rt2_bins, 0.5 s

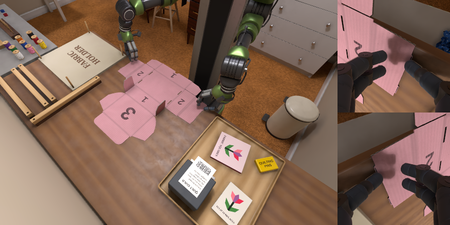R 362 -247 29, 27 48 -84, 13 84 52, 25, tips 0 -24 146, 12 18 146, -12 18 146. L 364 233 29, 26 -48 -84, -12 85 -52, 24, tips 0 24 146, 12 -18 147, -12 -18 147. Base. Camera 824 408 690, -41 -34 -84, -65 76 1

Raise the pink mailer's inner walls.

0 127 145 162 144 124 133 223 128 132 127 128 128 128 128 128 128 127 110 162 112 125 124 224 128 123 127 128 128 128 128 128 128 128 128 128
